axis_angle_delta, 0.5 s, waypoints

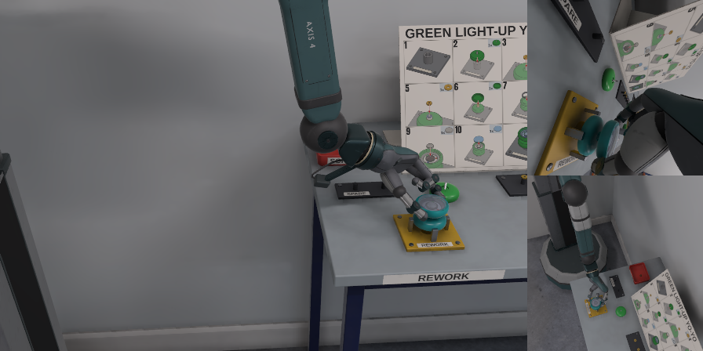R 671 -71 63, 51 -58 -64, 75 66 0, 35, tips 15 12 124, 15 80 126, 6 44 74. Camera 263 -808 627, 14 83 -53, 98 -17 -2

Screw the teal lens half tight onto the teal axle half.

position: 0.2 -0.2 0.2; rotation: 0.71 0.39 -0.59 35.9; gripper: 1.8; thumb: 0.1 1.5 -0.1; index: 0.1 -1.6 -0.2; middle: 0.0 0.0 -0.5
